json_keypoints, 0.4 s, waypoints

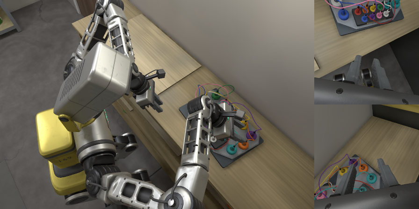R 529 -238 210, 66 -37 -65, -48 -88 1, 45. L 311 -24 184, 42 -27 -86, -36 -92 11, 24. Base. Camera 157 -435 928, 17 48 -86, 94 -35 -1
{"right": {"points": [448.8, -193.1, 287.5, 544.1, -209.3, 209.3, 513.1, -266.0, 210.1]}, "left": {"points": [260.5, 7.7, 287.7, 303.5, -44.6, 186.3, 319.4, -4.3, 181.6]}, "base": [0.0, 0.0, 0.000]}

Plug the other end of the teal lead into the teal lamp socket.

{"right": {"points": [449.2, -193.3, 293.5, 544.5, -209.6, 215.3, 513.5, -266.4, 216.2]}, "left": {"points": [260.5, 8.0, 287.7, 303.5, -44.4, 186.3, 319.4, -4.0, 181.6]}, "base": [0.0, 0.0, -0.001]}
